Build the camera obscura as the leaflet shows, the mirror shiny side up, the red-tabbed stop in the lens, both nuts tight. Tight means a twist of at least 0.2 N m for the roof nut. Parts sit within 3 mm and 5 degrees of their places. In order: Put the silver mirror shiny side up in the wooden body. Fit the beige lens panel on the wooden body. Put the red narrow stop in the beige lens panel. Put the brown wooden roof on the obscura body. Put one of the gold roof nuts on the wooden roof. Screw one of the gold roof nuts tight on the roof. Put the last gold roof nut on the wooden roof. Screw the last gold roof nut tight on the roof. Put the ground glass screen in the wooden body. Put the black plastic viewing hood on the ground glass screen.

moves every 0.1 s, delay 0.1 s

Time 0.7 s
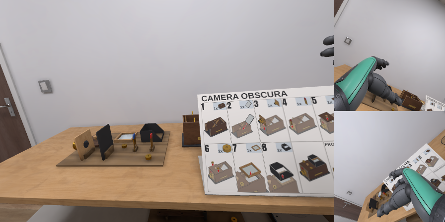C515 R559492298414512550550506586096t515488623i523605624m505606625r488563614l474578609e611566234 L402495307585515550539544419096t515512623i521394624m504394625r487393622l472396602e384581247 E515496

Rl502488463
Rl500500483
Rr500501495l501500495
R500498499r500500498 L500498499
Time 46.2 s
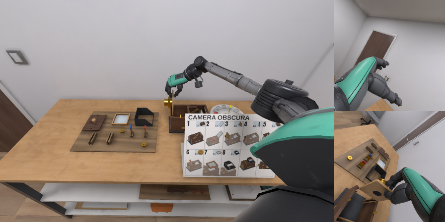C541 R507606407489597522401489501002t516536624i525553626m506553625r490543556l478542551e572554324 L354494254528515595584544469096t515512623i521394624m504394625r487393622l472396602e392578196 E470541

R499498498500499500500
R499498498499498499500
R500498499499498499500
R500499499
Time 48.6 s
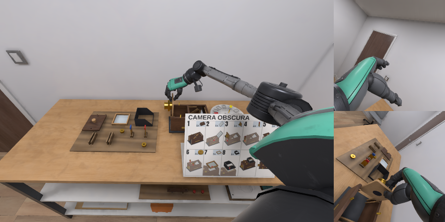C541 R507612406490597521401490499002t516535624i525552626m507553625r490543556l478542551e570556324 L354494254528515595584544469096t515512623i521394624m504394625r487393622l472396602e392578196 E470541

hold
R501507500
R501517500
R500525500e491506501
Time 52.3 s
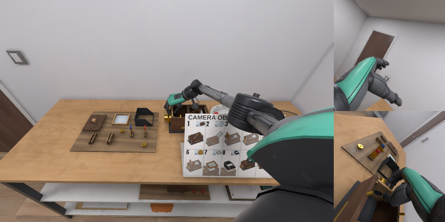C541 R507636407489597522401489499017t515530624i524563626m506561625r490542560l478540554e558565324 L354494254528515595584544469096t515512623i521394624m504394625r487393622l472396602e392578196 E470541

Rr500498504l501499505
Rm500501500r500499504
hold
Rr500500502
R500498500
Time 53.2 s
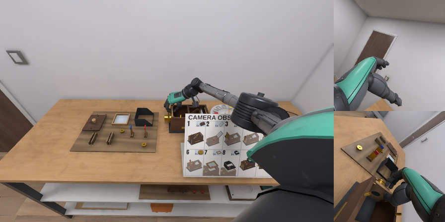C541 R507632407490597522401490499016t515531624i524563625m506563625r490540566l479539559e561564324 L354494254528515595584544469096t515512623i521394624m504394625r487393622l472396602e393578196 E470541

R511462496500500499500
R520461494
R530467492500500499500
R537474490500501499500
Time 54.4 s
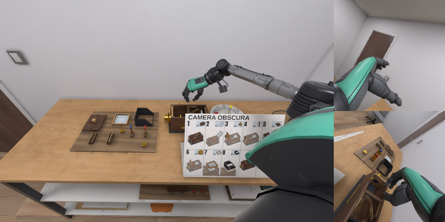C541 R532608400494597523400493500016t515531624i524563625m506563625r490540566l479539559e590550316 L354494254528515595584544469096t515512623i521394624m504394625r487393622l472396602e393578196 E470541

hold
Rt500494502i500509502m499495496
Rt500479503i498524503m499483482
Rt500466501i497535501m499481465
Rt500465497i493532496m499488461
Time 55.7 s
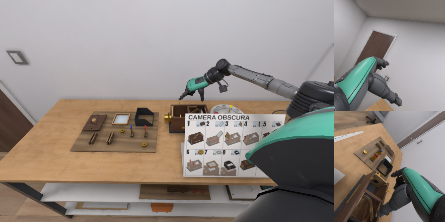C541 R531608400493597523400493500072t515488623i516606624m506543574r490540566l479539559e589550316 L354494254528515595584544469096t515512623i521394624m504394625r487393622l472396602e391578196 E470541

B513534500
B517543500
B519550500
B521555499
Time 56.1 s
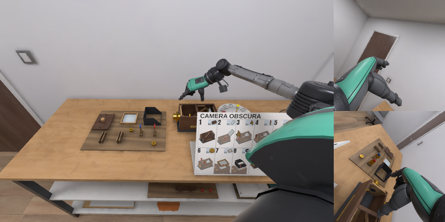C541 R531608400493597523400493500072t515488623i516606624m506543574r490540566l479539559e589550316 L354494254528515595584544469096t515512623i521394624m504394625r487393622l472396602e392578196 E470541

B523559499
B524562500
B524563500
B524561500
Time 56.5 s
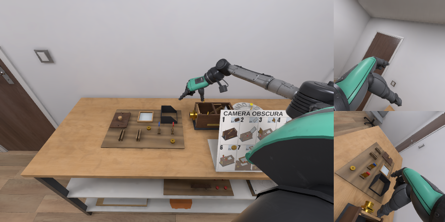C541 R531608400493597523400493500072t515488623i516606624m506543574r490540566l479539559e590550316 L354494254528515595584544469096t515512623i521394624m504394625r487393622l472396602e392578196 E470541

B523559500
B521555500
B519549499
B516541499
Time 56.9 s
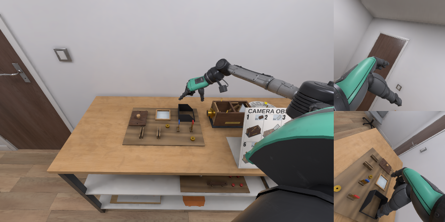C541 R532608400494597523400494500072t515488623i516606624m506543574r490540566l479539559e591550316 L354495254528515595584544469096t515512623i521394624m504394625r487393622l472396602e393578196 E470541

B513533500
B509524500
B506515500
hold
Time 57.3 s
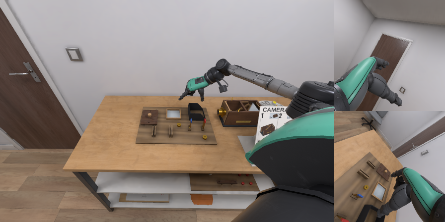C541 R532608400494597523400494500072t515488623i516606624m506543574r490540566l479539559e591550316 L354495254528515595584544469096t515512623i521394624m504394625r487393622l472396602e394578196 E470541

hold
hold
hold
hold
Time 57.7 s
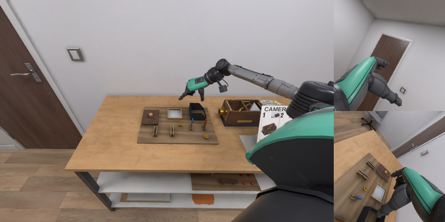C541 R531608400493597523400493500072t515488623i516606624m506543574r490540566l479539559e590550316 L354494254528515595584544469096t515512623i521394624m504394625r487393622l472396602e392578196 E470541

hold
hold
hold
hold
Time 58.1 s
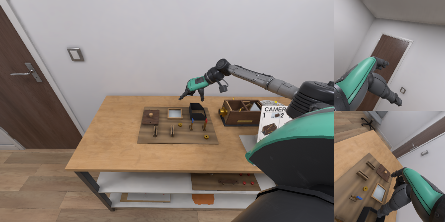C541 R532608400494597523400493500072t515488623i516606624m506543574r490540566l479539559e591550316 L354495254528515595584544469096t515512623i521394624m504394625r487393622l472396602e393578196 E470541

R507503499t500509501i499496501
R513507497t500514502i499491502
R522513495501500499500t500515501i499489501
R529517493t500513500i500487500
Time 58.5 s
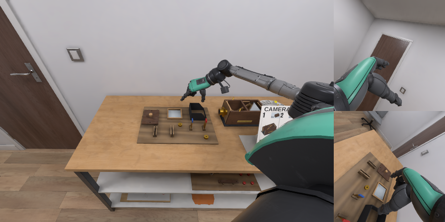C541 R534610399494597523400493500062t515495624i515601625m506543574r490540566l479539559e591550315 L354494254528515595584544469096t515512623i521394624m504394625r487393622l472396602e392578196 E470541

R535522492501501498500t500511500i500489500
R537525492t500512500i500488500
R534525493t500514500i500487500
R528523494500500499500t500512500i500488500
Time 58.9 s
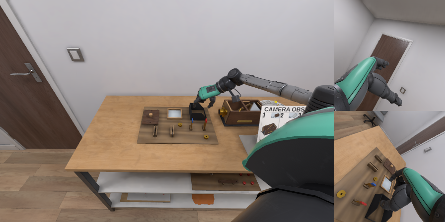C541 R548619396496597524400495501039t515511625i515586625m506543574r490540566l479539559e596550310 L354494254528515595584544469096t515512623i521394624m504394625r487393622l472396602e392578196 E470541

R518518496t500509500i500488500
R510513497t500498500i500498500
R504508498t501503499i501494499m500500499r500500499l500500499
Rt500501500i500498500m500501500r500501500l501500500
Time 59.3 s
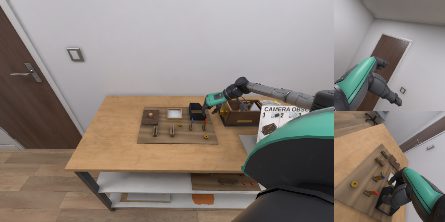C541 R558628394497597524400496501022t515521625i515573625m506543574r490540566l479539559e597552309 L354494254528515595584544469096t515512623i521394624m504394625r487393622l472396602e392578196 E470541

Rt500504500i500496500r500501500
Rt500504500i500497500m500500501r500500501l500500501
Rt500503500
Rt500507499i500493499m500500498r500500498l500500498
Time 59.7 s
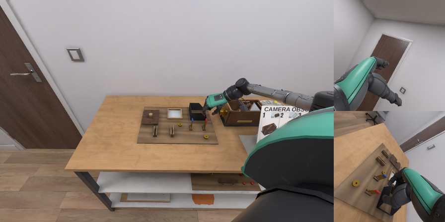C541 R557628394497597524400496501017t515524624i515570625m506544574r490541566l479539560e597552309 L354494254528515595584544469096t515512623i521394624m504394625r487393622l472396602e392578196 E470541

R499499501t500499500i500501500m500500499r500500499l501500500
Rt500504499i500497499l501500499
R499500500t500498501i500501501m500500501r500500501l500500501
Rm500500501
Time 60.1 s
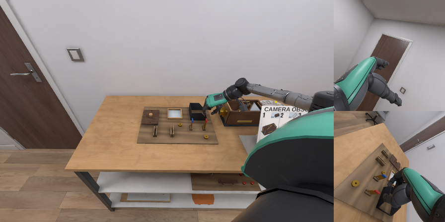C541 R557628394497597524400496501012t515528624i516566624m506544573r490540565l479539559e597552309 L354494254528515595584544469096t515512623i521394624m504394625r487393622l472396602e392578196 E470541

hold
Rt500499500
R500503500
R500509501
R500516502
R501520502
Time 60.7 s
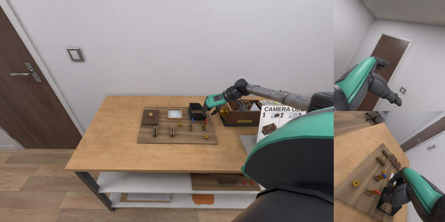C541 R557630394497597524400496501014t515526625i515567626m506543574r490540566l478539560e596553310 L354494254528515595584544469096t515512623i521394624m504394625r487393622l472396602e392578196 E470541

R501521502500499500500
R501519502
R500516501
R500514501
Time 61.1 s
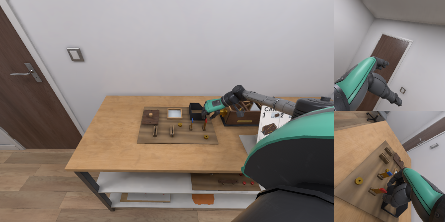C541 R557639395496597524400496500014t515526625i515567626m506543574r490540566l478539560e591559311 L354494254528515595584544469096t515512623i521394624m504394625r487393622l472396602e392578196 E470541

R500510501
hold
hold
hold
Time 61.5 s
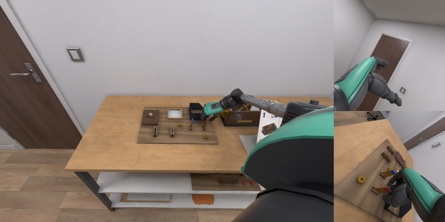C541 R557643396496597524400496500014t515526625i515567626m506543574r490540566l478539560e588562312 L354494254528515595584544469096t515512623i521394624m504394625r487393622l472396602e392578196 E470541

hold
Rt500506500i500494500
hold
R500500500t500506500i500494500
Rt500505500i501493500
Rt500505500i501494500
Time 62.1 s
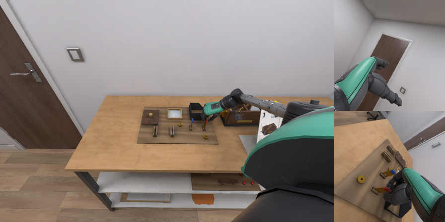C541 R557643396496597524400496500006t515532625i516562626m506543574r490540566l478539560e588562312 L354494254528515595584544469096t515512623i521394624m504394625r487393622l472396602e392578196 E470541

Rt500505500i501493500
Rt500505500i501493500
Rt500505500
Rt500504499i500495498
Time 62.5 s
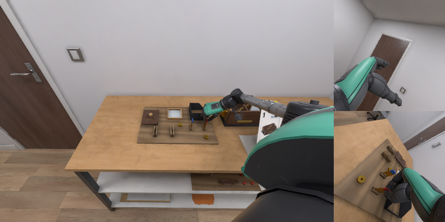C541 R557643396496597524400496500000t515536625i516555627m506544574r490540566l478539560e588562312 L354494254528515595584544469096t515512623i521394624m504394625r487393622l472396602e392578196 E470541

Rt501508497i501492497m500500497r500500498l501500498
Rt501509496r500500497
Rm500500497l501500497
Rt501509497i501495498m500500497r500500497l501500497
hold
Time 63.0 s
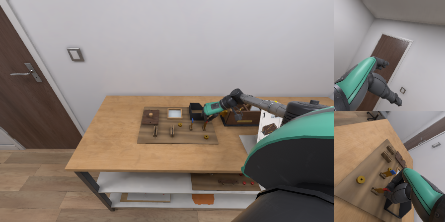C541 R557643396496597524400496500000t515536625i517552626m506544571r490540563l479539557e589562312 L354494254528515595584544469096t515512623i521394624m504394625r487393622l472396602e393578196 E470541

Rm500500497r500500497l500500498
R501495500m500500497r500500497l500500498
R501488500
R501478501m500500497r500501498l500501498e511485498
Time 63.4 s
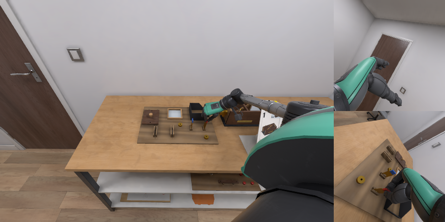C541 R557642396496597524400496500000t516536625i517552626m506544568r490540560l479539555e589562312 L354494254528515595584544469096t515512623i521394624m504394625r487393622l472396602e393578196 E470541

R500472500e513482498
R500465500499500499500e513480497
R499457501498501497500m500501499r500501499l500501499
R498453502496502493500
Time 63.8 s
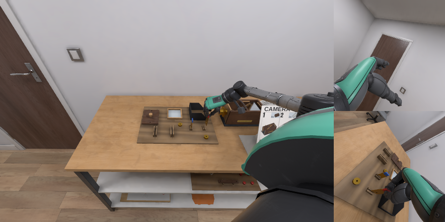C541 R557631396497597524400497500000t515536625i517552626m506544565r490541558l479540553e594554311 L354494254528515595584544469096t515512623i521394624m504394625r487393622l472396602e392577196 E470541

R498456503493503489500
R498465504492504486500
R499477504493504486500
R499487503494503488500
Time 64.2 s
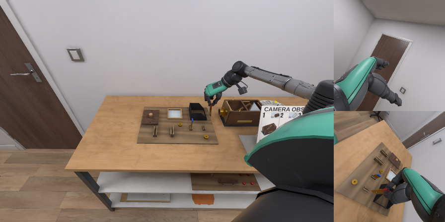C541 R557613397513598516401512504000t515536625i517552626m506545564r490541558l478541552e595547312 L354494254528515595584544469096t515512623i521394624m504394625r487393622l472396602e392578196 E470541

R499493503496502492500
R499497502498501495500
R500499500
hold
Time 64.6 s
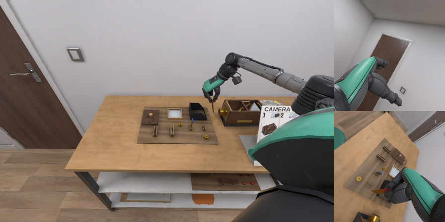C541 R558609398526596509404526506000t515536625i517552626m506545564r490541558l478541552e591547316 L354494254528515595584544469096t515512623i521394624m504394625r487393622l472396602e393578196 E470541

hold
hold
B499499501
B497495503
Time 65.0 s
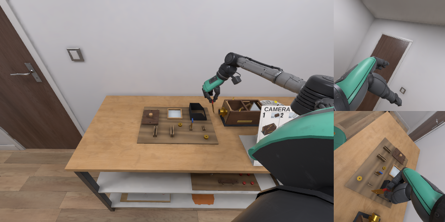C541 R558609398527596509404526506000t515536625i517552626m506545564r490541558l478541552e591547316 L354494254528515595584544469096t515512623i521394624m504394625r487393622l472396602e392578196 E470541

B495488507
B492481511
B489475514
B487470517
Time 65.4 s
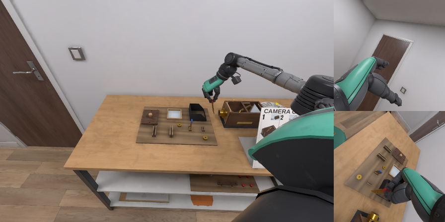C541 R558608398527596509404527506000t515536625i517552626m506545564r490541558l478541552e591547315 L354495254528515595584544469096t515512623i521394624m504394625r487393622l472396602e392578197 E470541

B485466520
B483463522
B482460523
B482457524
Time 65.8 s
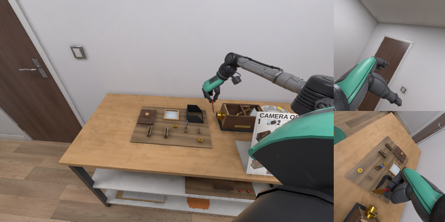C541 R558609398527596509404526506000t515536625i517552626m506545564r490541558l478541552e590547315 L354494254528515595584544469096t515512623i521394624m504394625r487393622l472396602e390578197 E470541

B481456525
B481457525
Rt502510497i500496498r499501500 B482459524
B483461523
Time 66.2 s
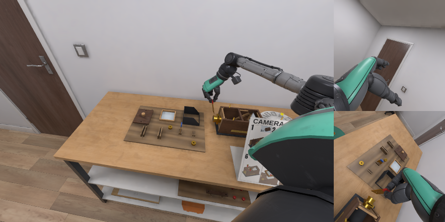C541 R558609398527596509404526506000t515536625i517552626m506545564r490542558l478541552e589547315 L354494254528515595584544469096t515512623i521394624m504394625r487393622l472396602e389578197 E470541

B484464521
B486468518
B488473516
B490479513
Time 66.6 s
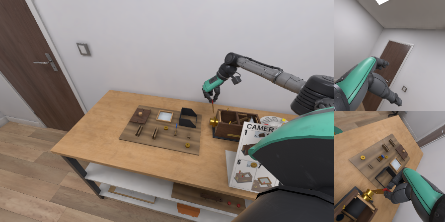C541 R558609398527596509404526506000t515536625i517552626m506545564r490542558l478541552e590547315 L354494254528515595584544469096t515512623i521394624m504394625r487393622l472396602e390578197 E470541

B493485509
B496491505
hold
hold
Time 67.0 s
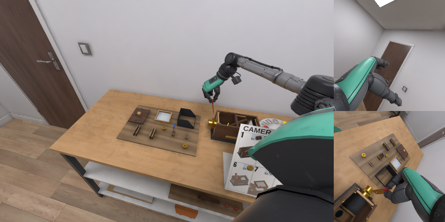C541 R557609398526596509404526506000t515536625i517552626m506545564r490542558l478541552e590547316 L354494254528515595584544469096t515512623i521394624m504394625r487393622l472396602e391578196 E470541

hold
hold
hold
R501500501499501498500
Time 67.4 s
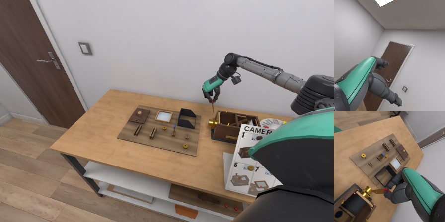C541 R558609398527596509404526506000t515536625i517552626m506545564r490542558l478541552e591547316 L354495254528515595584544469096t515512623i521394624m504394625r487393622l472396602e393578196 E470541

R499499501498501495500
R496499502496502491500
R495500504494503488500
R495504504494503486500
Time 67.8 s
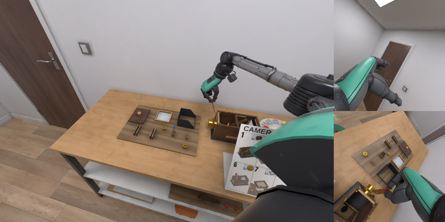C541 R557609398536593504407536507000t515536625i517552626m506545564r490542558l478541552e588547318 L354494254528515595584544469096t515512623i521394624m504394625r487393622l472396602e392578196 E470541

R496509504494503486500
R497519503495503488500
R497527502496502491500
R499525501498501494500
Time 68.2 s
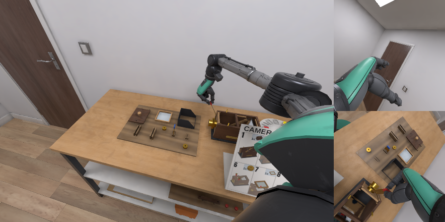C541 R557615399553585494416553508000t515536625i517552626m506545564r490542558l478541552e576549324 L354494254528515595584544469096t515512623i521394624m504394625r487393622l472396602e393578196 E470541

R499518500500500498500
R500509500
hold
hold
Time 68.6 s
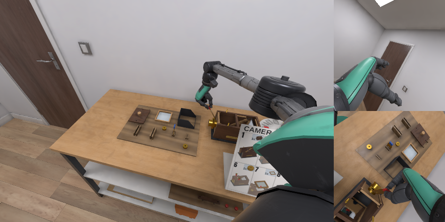C541 R556621400555583493417556508000t515536625i517552626m506545564r490542558l478541552e571552326 L354494254528515595584544469096t515512623i521394624m504394625r487393622l472396602e393578196 E470541

hold
R499503499500501499500
R498506499500502499500
R498507500501502499500
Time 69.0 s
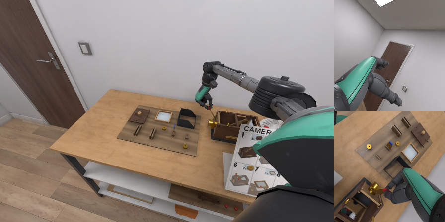C541 R556622400556583493418556508000t515536625i517552626m506545564r490542558l478541552e571552326 L354494254528515595584544469096t515512623i521394624m504394625r487393622l472396602e392578196 E470541

R498506500501502499500
hold
R500501500
hold
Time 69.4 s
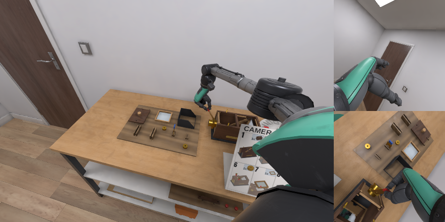C541 R555624400556582493418557511000t515536625i517552626m506545564r490542558l478541552e570553326 L354494254528515595584544469096t515512623i521394624m504394625r487393622l472396602e392578196 E470541

hold
hold
R500501499503499502500
R500502499506498504500
R501503499505498503500
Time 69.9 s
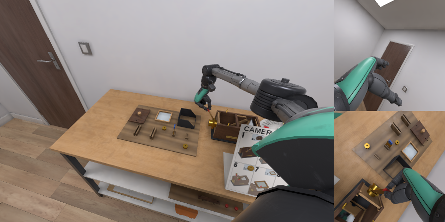C541 R555625399555583496417555512000t515536625i517552626m506545564r490542558l478541552e572554325 L354494254528515595584544469096t515512623i521394624m504394625r487393622l472396602e393578196 E470541

R500503499
R500503500
R500502500
R501502500
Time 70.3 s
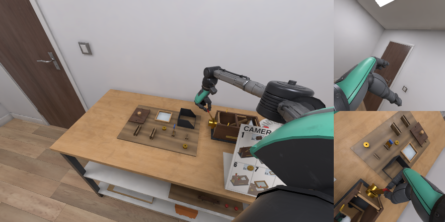C541 R555626400553585499416553512000t515536625i517552626m506545564r490542558l478541552e575554323 L354494254528515595584544469096t515512623i521394624m504394625r487393622l472396602e392578196 E470541

hold
R500500500
hold
hold
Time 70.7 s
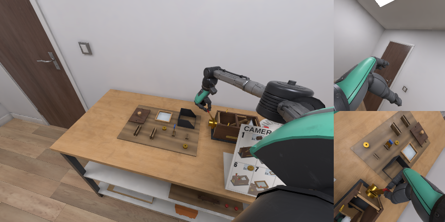C541 R555626400553585499416553512000t515536625i517552626m506545564r490542558l478541552e575554323 L354494254528515595584544469096t515512623i521394624m504394625r487393622l472396602e393578196 E470541

hold
hold
hold
R504499500501501503500
R507497501502501506500
